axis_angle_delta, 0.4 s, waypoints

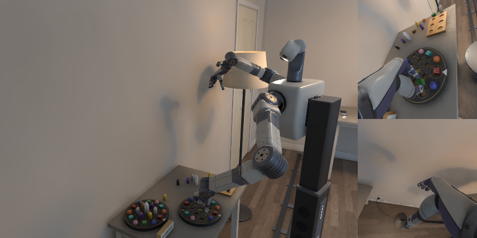R 605 -54 573, 0 0 -100, 100 0 0, 96, tips 15 -12 123, 21 106 124, 4 106 125, -13 107 122, -28 104 102. L 211 468 67, 0 0 -100, -82 57 0, 6, tips 15 -32 124, 15 -61 125, 6 -45 63, -10 -43 56, -22 -42 51. Camera -528 1269 886, 72 -62 -30, -66 -75 -2

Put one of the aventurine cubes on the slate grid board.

right position: 0.0 0.0 -0.1; rotation: -0.50 0.08 -0.86 0.1
left position: -0.2 2.9 -1.4; rotation: -0.01 -0.03 -1.00 6.5; gripper: 0.0; thumb: 0.1 -1.3 -0.4; index: 0.2 1.3 -0.4; middle: 0.0 0.0 0.0; ring: 0.0 0.0 0.0; little: 0.0 0.0 0.0
